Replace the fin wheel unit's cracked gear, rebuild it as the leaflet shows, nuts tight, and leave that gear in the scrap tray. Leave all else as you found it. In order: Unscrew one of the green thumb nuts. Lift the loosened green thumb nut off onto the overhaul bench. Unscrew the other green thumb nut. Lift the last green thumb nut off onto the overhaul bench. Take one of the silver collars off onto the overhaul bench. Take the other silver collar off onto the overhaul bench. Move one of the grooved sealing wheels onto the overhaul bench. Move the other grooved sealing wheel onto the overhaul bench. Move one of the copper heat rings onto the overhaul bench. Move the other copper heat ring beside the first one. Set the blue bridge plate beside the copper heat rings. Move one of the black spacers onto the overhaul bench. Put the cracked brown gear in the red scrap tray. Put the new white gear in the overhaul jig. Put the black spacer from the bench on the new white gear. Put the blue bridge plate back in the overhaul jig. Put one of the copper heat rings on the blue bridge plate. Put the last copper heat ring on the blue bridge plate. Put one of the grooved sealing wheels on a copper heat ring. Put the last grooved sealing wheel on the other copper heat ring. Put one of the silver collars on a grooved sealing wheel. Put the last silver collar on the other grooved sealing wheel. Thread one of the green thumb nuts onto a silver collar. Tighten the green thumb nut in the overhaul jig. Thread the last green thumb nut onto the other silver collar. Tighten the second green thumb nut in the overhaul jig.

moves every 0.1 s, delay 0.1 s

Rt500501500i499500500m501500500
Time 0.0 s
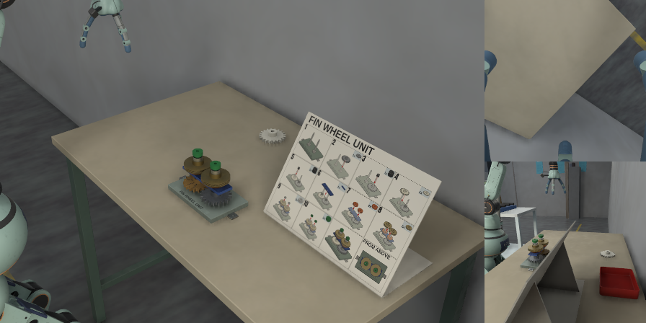C533 R405676688501600500428500569142t500418647i571541647m429541647e352615620

R501501497500508500500t500512500i490494500m510494500
R503502492500519501500
R505504484500532501500t500510499i491495499m509495499
R507506476499545500500t500507499i491495499m509495499
R508507472499551500500t500506500i490495500m510495500
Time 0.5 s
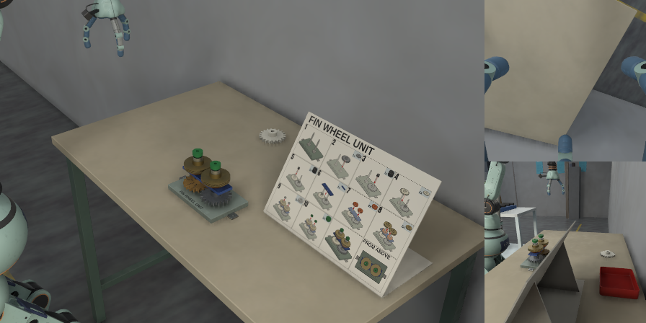C533 R407678683500600500457500590121t500431647i559534647m441534647e351615618

R509507470500552500500t500505500i490494500m510494500
R509507472500552500500t500506500i489494500m511494500
R507506476499553500500t500507500i490494500m510494500
R505504483499546500500t500508500i490494500m510494500
R504503488499536500500t500508500i490494500m510494500
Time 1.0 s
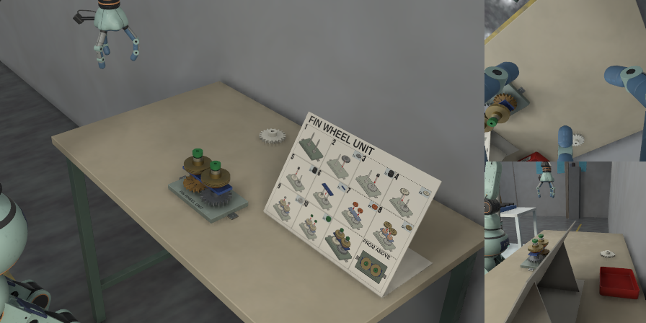C533 R411681669500600500550500586091t500441646i544526647m456526647e348612611

R503502493499523500500t500509500i490494500m510494500
R501501497500510500500t500509500i490494500m510494500
R500500500t500511500i490494500m510494500
R500500501500500500500t500512500i491494500m510494500
R500500501t500512500i496497500m504497500
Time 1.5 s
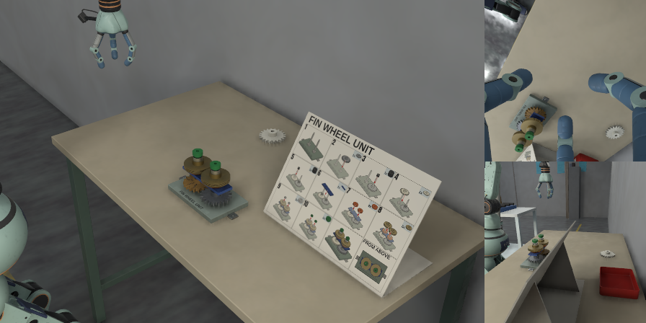C533 R412682667500600500573500569058t500456647i529517647m471517647e347611610

R500500500t500512500i496498500m504498500
Rt500501500
Rt500505498i489494496m511494496
Rt500516494i478487489m522487489
R500501498500507500500t500504501i502501501m498501501
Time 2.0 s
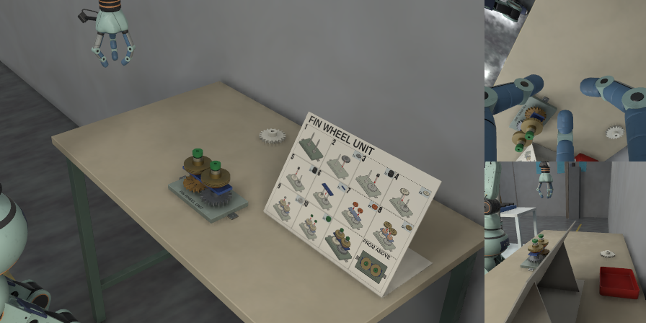C533 R412682667500600500573500569035t500468646i520511645m480511645e347611610

R499502494500519500500t500500502
R499503489499533500500
R499505483499547500500
R498508477500555500500m498501500
R498509472500556500500
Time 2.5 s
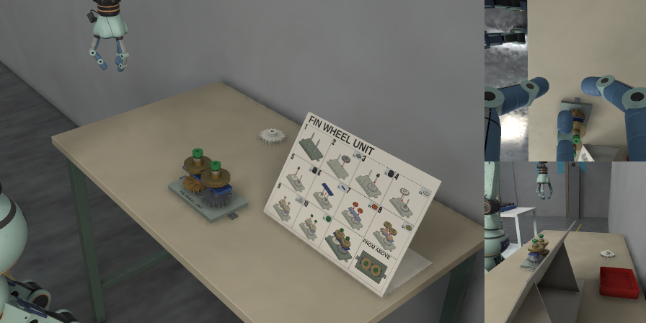C533 R411684661500600500598500518039t500472646i524514647m476514647e345611608

R498510469499557500500
R497511468499557500500
R497511467499557500500
R498511468499556500500
R498510471499557500500
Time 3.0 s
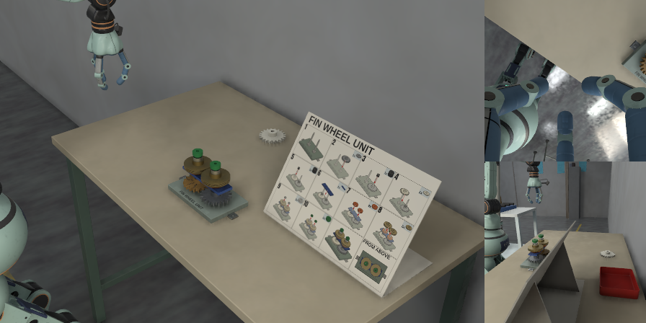C533 R410690644499600500563501423040t500472646i524514647m476514647e338608602

R498508475499556499500
R498507479499556500500
R498506483499557500500
R499505487499552500500
R500503491499540500500
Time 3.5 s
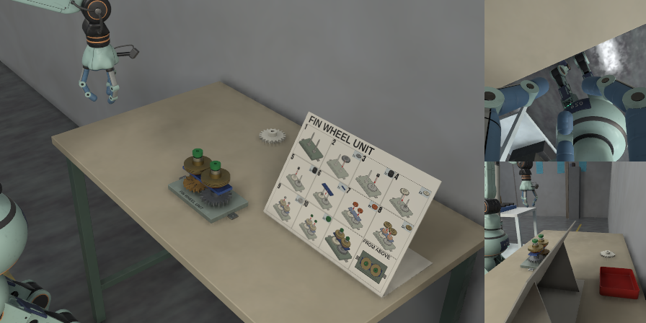C533 R409694632500600500464500407040t500472646i524514647m476514647e333608600

R500502494499526500500
R500501497499512500500
R500500500500503500500
hold
hold
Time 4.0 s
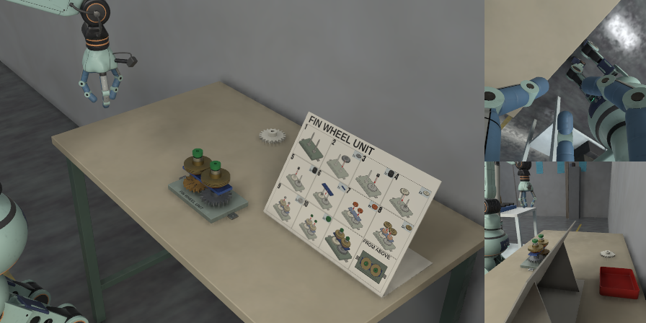C533 R409695630500600500436500423040t500472646i524514647m476514647e332608599

B501499500
B504495498
B509490496
B514484494
B519479492
B523474490
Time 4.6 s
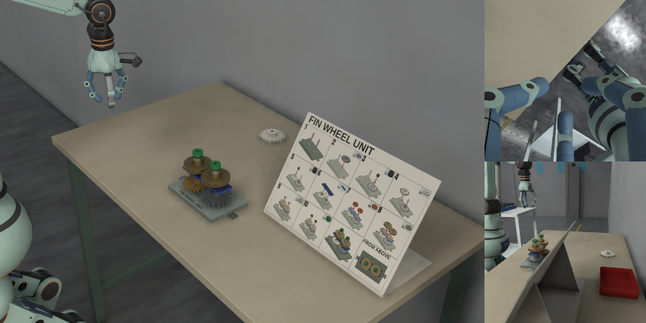C533 R414695629500600500435500424040t500472646i524514647m476514647e337608599

B526470488
B528467487
B530465486
B531464486
B532464486
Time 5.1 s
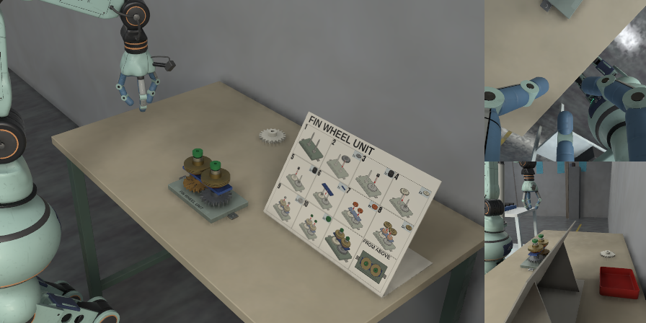C533 R437695624500600500432500427040t500472646i524514647m476514647e359608598

B532464486
B530465486
B529466487
B527469488
B523473489
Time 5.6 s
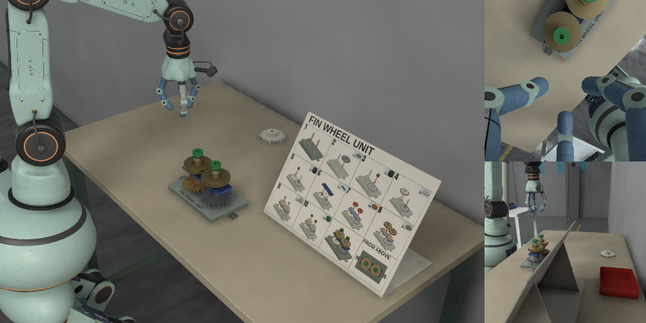C533 R464695617500600500428500431040t500472646i524514647m476514647e385608595

B520477490
B516482493
B512487495
B506493497
hold
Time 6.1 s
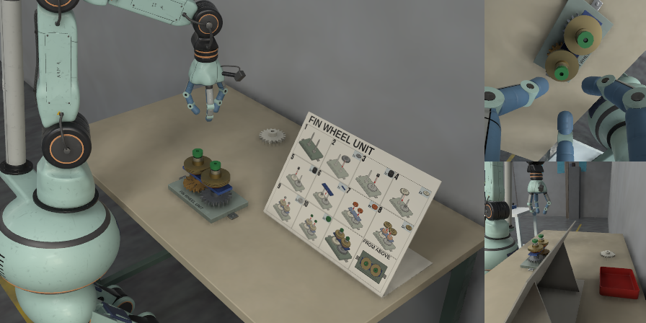C533 R481695612500600500426500433040t500472646i524514647m476514647e400608593

hold
hold
hold
hold
hold
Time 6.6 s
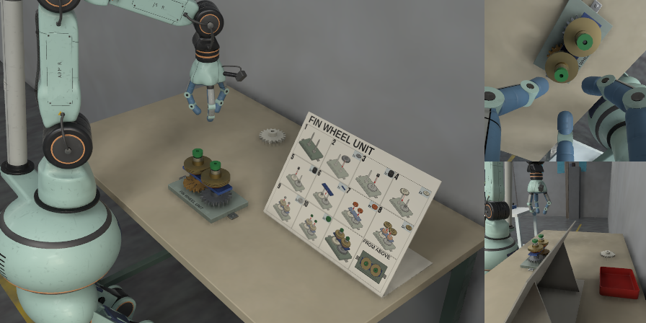C533 R481695612500600500426500433040t500472646i524514647m476514647e401608592

hold
R497507502500502500500
R493516504500505500500
R487530507500507500500
R483543509500508500500
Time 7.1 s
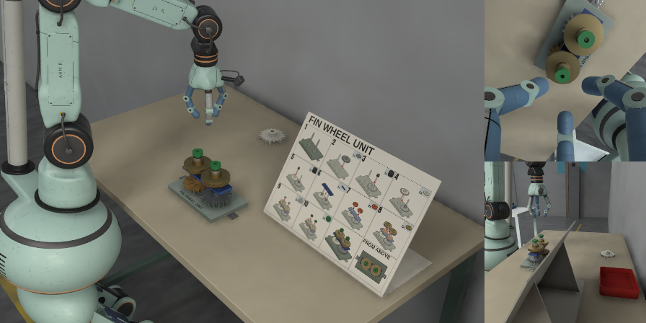C533 R479700613500600500423500437040t500472646i524514647m476514647e401608592

R484546509500509500500
R488541507500509500500
R493531504500508500500
R497520502500506500500
R499510500
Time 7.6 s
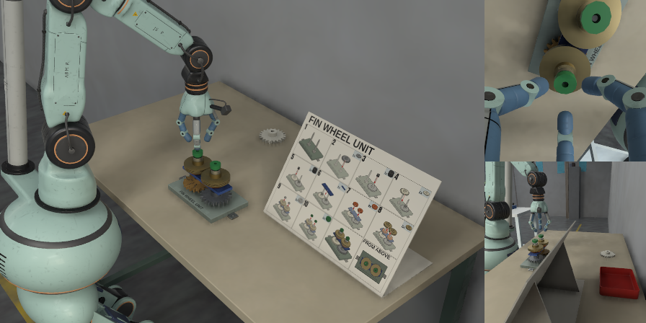C533 R473720616500600500414500449040t500472646i524514647m476514647e406608594

hold
R500500500
hold
R500501500t500505500i495497500m504498500
R500508500
R500514500t500505500i495497500m504498500
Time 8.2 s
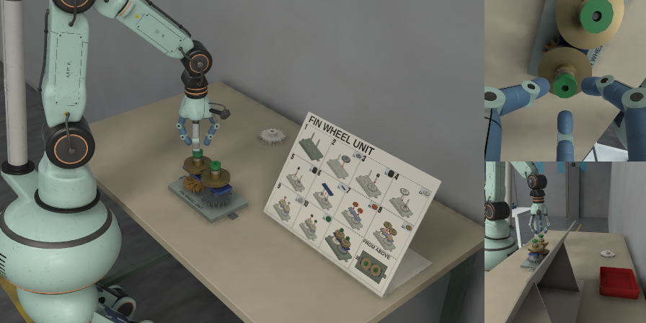C533 R473723616500600500413500450036t500475646i522513647m477513647e407609594

R500514500t500505500i495497499m504498500
R500510500t500505500i495497500m504498500
R499506500t500505500i495497500m504497500
Rt500504498i494497497m505497497
Rt500514493i482490489m517490490
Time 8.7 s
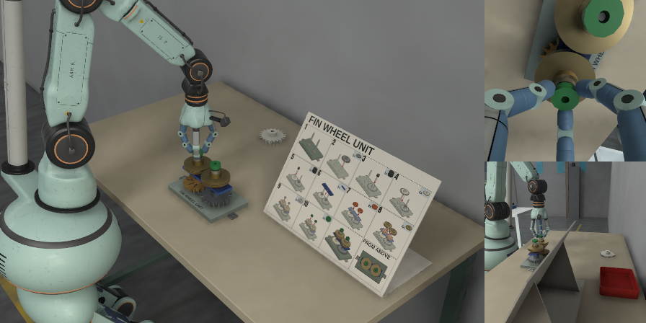C533 R473728617500600500413500450026t500480647i518510648m481511647e411609596

Rt500522487i472484480m527485482
Rt500525486i470483478m529484480
hold
Ri471482479
Rt500523487
R500500500500496500500
R500500500500492500500
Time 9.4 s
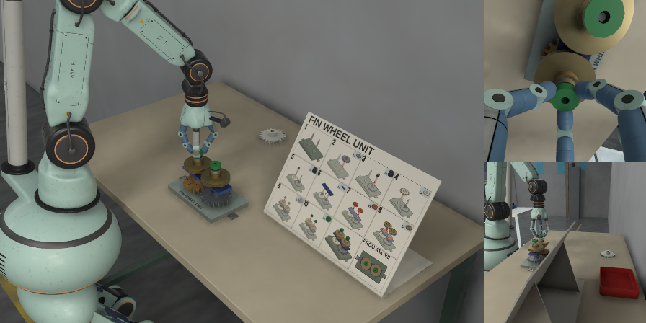C533 R473728617500600500413500450022t500481646i516510646m483510645e411609596

R499500500500491500500
R499500501500491500500
R499500501500490500500i473480479m530486480
R499500501500490500500
R499500501500490500500i474478479m532488480
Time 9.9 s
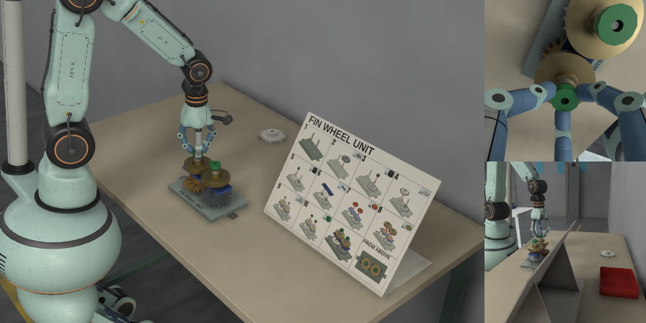C533 R473728616500600500423500436023t500481646i514512646m481507645e411609596

R499500501500490500500
R499500501500490500500i476476479m533490480
R499500500500490500500
R499500500500489500500i477474479m533492480
R500500500500488500500
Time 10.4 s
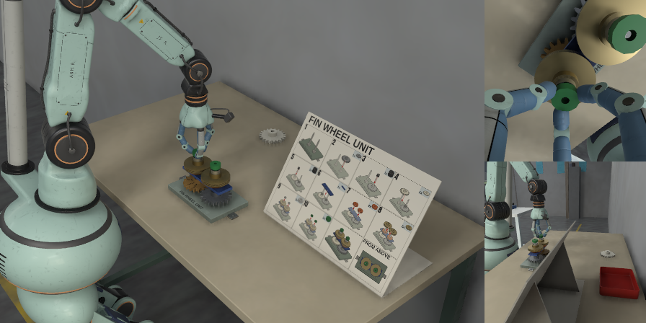C533 R473728617500600500435500424023t500481646i514514646m481505645e411609596

R500500500500484500500i477472479m533495481
R500500500500478500500i478471478m534496481
R500500500500467501500
R500500500500461501500i478470478m535497481
R500500500501473500500
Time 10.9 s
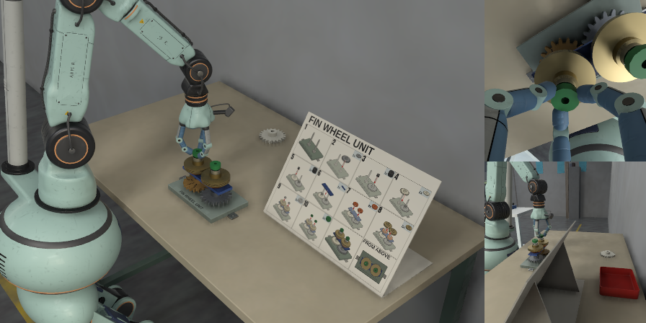C533 R473728617500600499473499404022t500481646i514513646m481505645e411609596

hold
R502500499500498500500t499523487i471479478m531492481
Ri466488478m525488483
Ri468502484m518479484
R504498498500499499500t500519490i469506487m514477487
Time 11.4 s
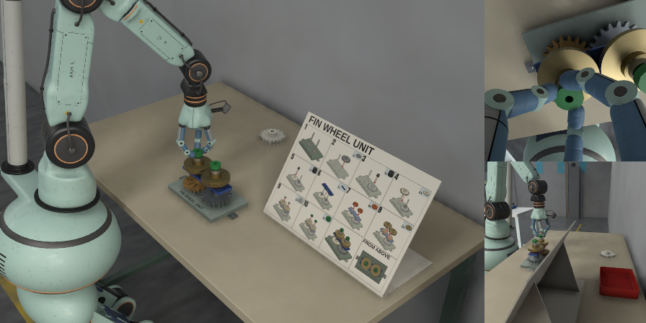C533 R472729617499600500489500401023t500483644i520491642m493518643e411609596

R504498498500491499500t500516492i472510490m510478490
R503499498500480499500t500514494i474512492m508479492
R502499498500464500500t500512494i475512492m510480491
R500500498500450500500t500512495i477510493m513484491
R499500498501444500500t500511495i480507493m515489491
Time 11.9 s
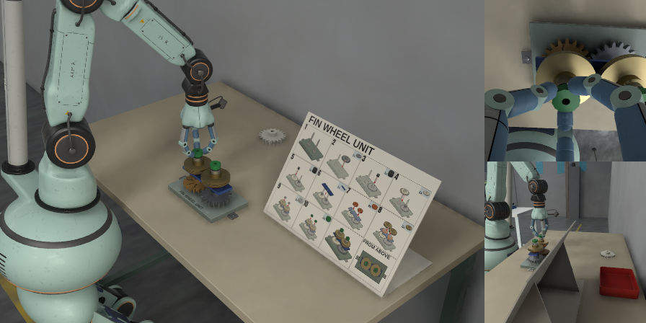C533 R473728617500600500530500405023t500482645i517503645m480509646e411609596

R498500497501443500500t500510495i483504494m518493492
R498500497500442500500m519494492
R499500497500442500500t500509495i484502494
R500500497500441500500t500509496i484503494m517494493
R501500497501442500500t500508496
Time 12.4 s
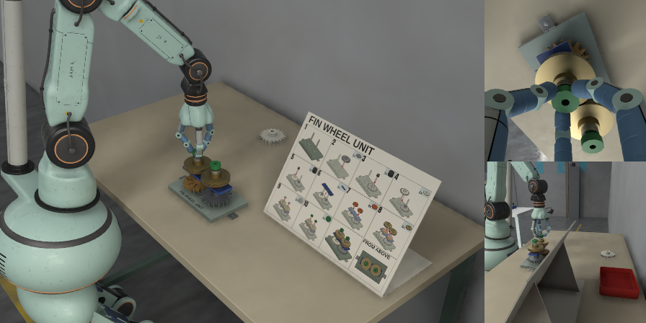C533 R472728617500600500598500482023t500482645i517506645m479509646e411609596

R502500497501443500500
R502500498500442500500t500508497
R503500498500442500500m517494493
R503500499500442500500
R503500500500442500500
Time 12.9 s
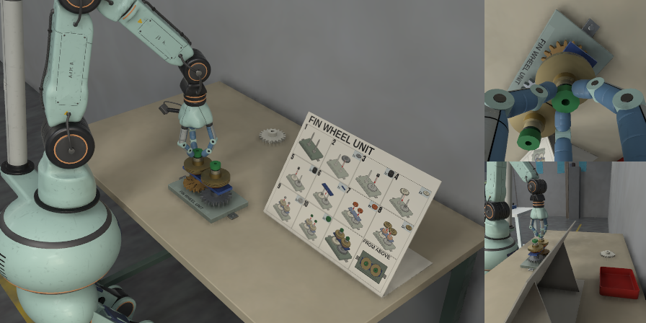C533 R472728617500600500563500577023t500482646i517507646m479509646e410609595

R503500500500441500500
R503500501501441500500
R503500501501442500500
R503500502500443500500t500507497i485502495m518495493
R502500502500442500500
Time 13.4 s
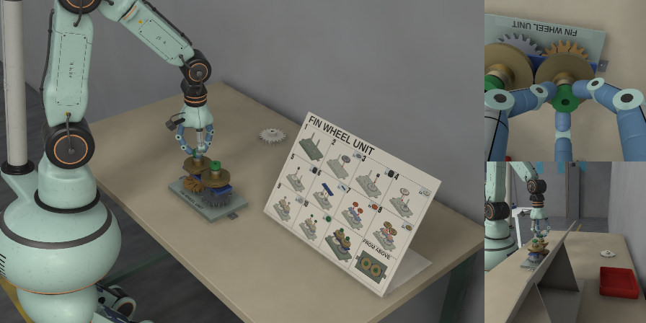C533 R472728616500600500461500592023t500482646i516507646m479509646e410609595

R502500503501442500500
R501500503501443500500
R500500503501442499500
R499500503500446499500
R499500502500466500500
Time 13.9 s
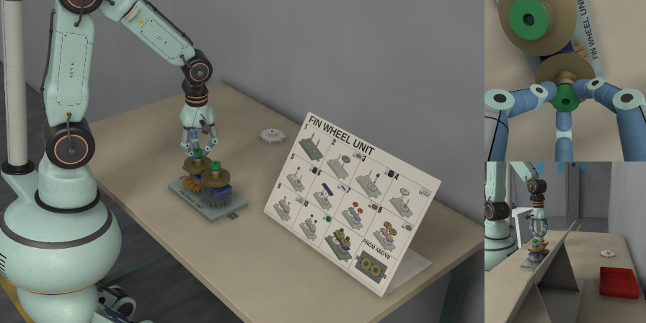C533 R473728616500600500400500510024t500482646i517507646m480510646e410609595

R499501502500487500500
hold
R498500502
Rt500505498i488500496m513496495
R498501502500502501500t500502500i496500499m505499499
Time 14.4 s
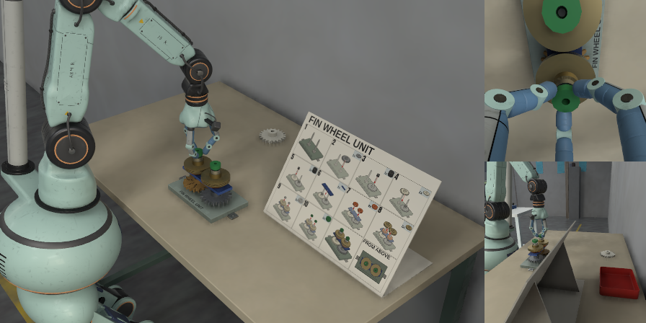C533 R473728616501600500401500488024t500482646i517507646m480510646e410609595

R498501502500506500500t500499500i501501500m499500500
R498500502500517500500t500497500i502503500m497502500
R499500501500529500500t500495499i503504500m495503500
R500501501500542500500t500493500i505506500
R500501500500553500500t500494500i504506500m498502500
